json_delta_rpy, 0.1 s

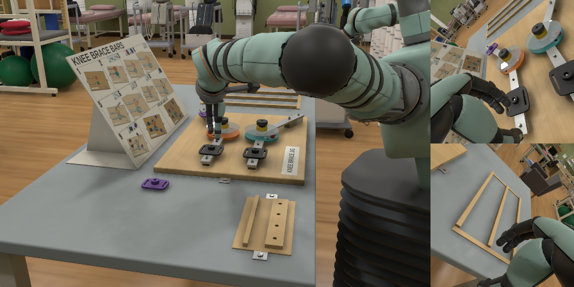R 450 -338 117, 0 0 -100, 98 17 0, 50, tips 13 8 104, 20 70 105, 5 70 105. L 434 315 106, -1 -3 -100, -72 69 -1, 30, tips 13 -18 104, 20 -61 105, 6 -61 105. Base. Camera -96 1025 432, 56 -74 -37, -80 -60 -1

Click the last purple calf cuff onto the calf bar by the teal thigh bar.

{"left": {"position": {"x": 4.4, "y": 7.0, "z": 0.1}, "rotation": {"roll": -0.2, "pitch": -0.4, "yaw": 3.9}}}
